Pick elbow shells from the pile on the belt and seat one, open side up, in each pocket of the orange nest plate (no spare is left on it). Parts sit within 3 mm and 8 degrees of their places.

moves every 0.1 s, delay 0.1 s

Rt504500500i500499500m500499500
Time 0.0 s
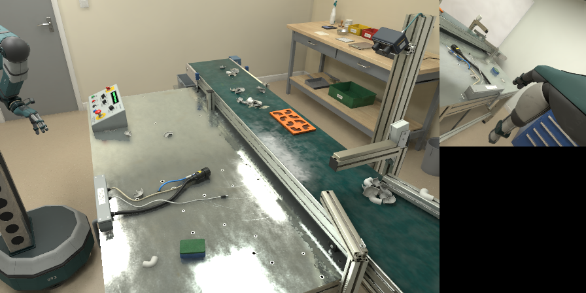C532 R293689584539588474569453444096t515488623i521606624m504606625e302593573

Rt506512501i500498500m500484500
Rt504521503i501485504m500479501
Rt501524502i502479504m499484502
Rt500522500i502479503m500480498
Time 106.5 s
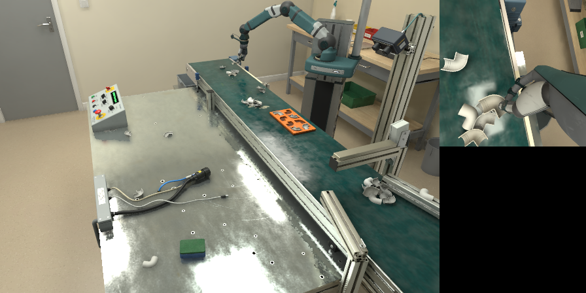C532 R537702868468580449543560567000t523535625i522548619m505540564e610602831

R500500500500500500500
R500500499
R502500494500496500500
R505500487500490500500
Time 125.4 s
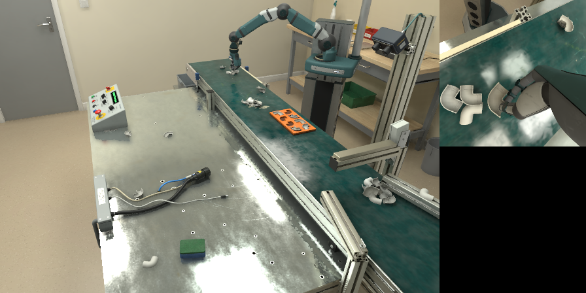C532 R522703833464580549547560436000t521534625i521545620m505540564e600602807

R501498496
hold
hold
R503501489500503500500
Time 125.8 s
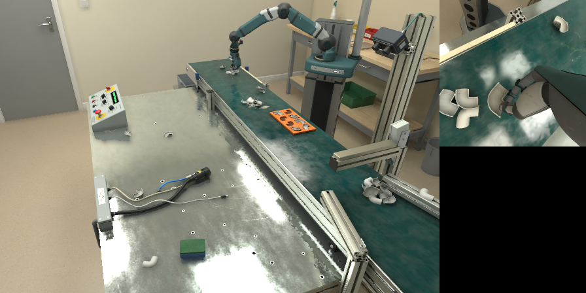C532 R522702831465580549546560435000t521534625i521545620m505540564e601601806

R507501476500507501500
R513500459500512501500
R518499446500516501500
R520500438500517501500
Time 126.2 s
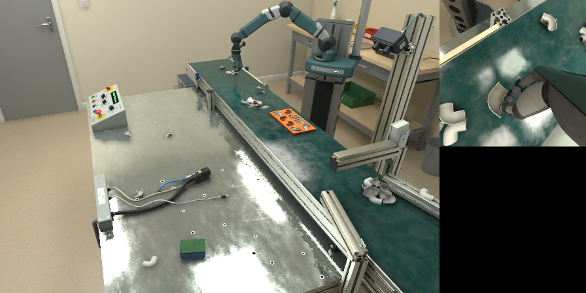C532 R527703819471579553537561430000t521534625i521545620m505540564e602597801

R521501436499518501500
R521501437499518501500
R521500437499518501500
R521500437499517501500
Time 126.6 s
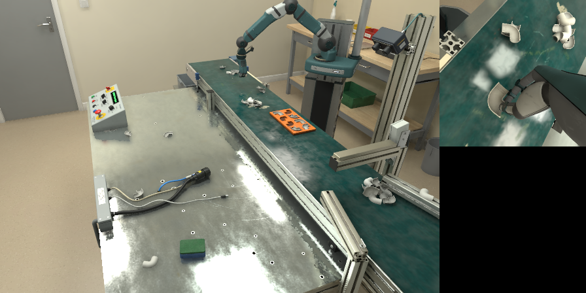C532 R536703793483579558516561422000t521534625i521545620m505540564e606591789

R521501436499517500500
R521501436499517500500
R521500437498517501500
R521500438498517501500
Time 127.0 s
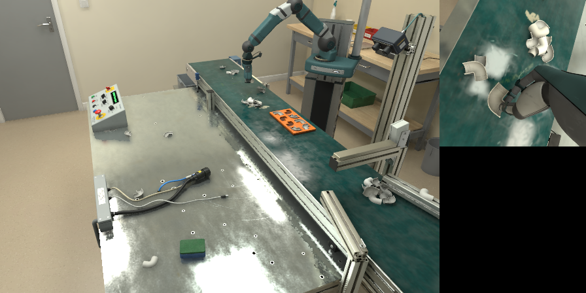C532 R545703767497580559497559420000t521534625i521545620m505540564e610588777

R521500437498517501500
R521501437498517500500
R521501437498517500500
R521501438498518500500
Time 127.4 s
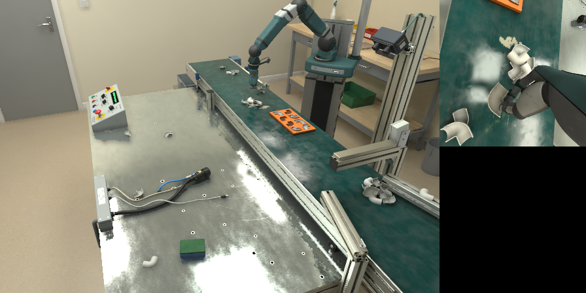C532 R555703742511582556477557421000t521534625i521545620m505540564e614588766

R521500438497518500500
R521500438497518500500
R521500438497518500500
R522501439497519500500
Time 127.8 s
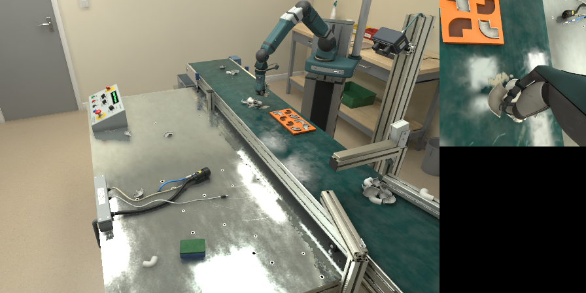C532 R564703716525584549457555428000t521534625i521545620m505540564e618590755

R522501439497520500500
R522501439497520499500
R522501439497520499500
R523501440497520499500
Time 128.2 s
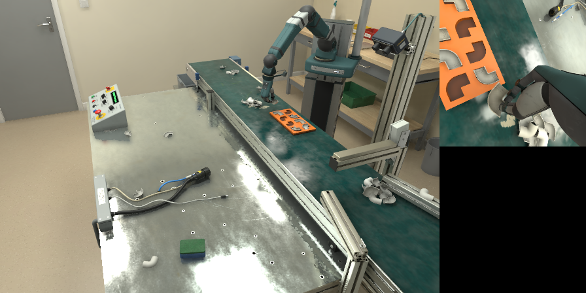C532 R574704690538585537439553441000t521534625i521545620m505540564e622595744

R523501440496520499500
R522500441496520499500
R521501444496520499500
R517501455497516499500
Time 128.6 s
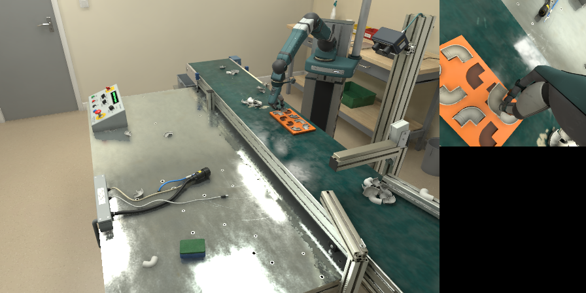C532 R584704665548585521426552458000t521534625i521545620m505540564e626602734

R513501469498511499500
R506500485
R502500495499502500500
hold
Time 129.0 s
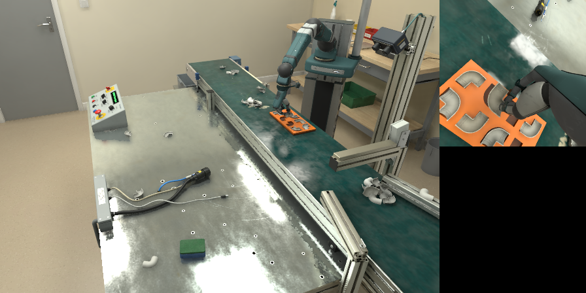C532 R588704654551585513421552467000t521534625i521545620m505540564e628608728

hold
R502507498503499498500
R503515495507498495500
R503520494508498495500
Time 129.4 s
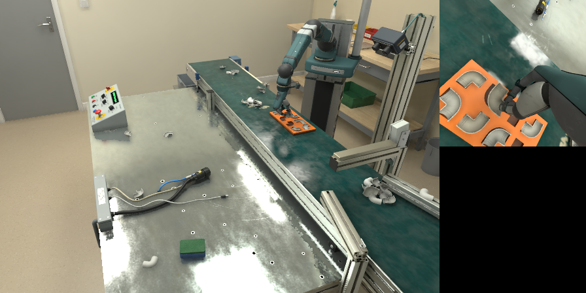C532 R589706654552584515422554468000t521534625i521545620m505540564e628609727

R502519496506498496500
R502516499503499498500
R501513499
R499509499
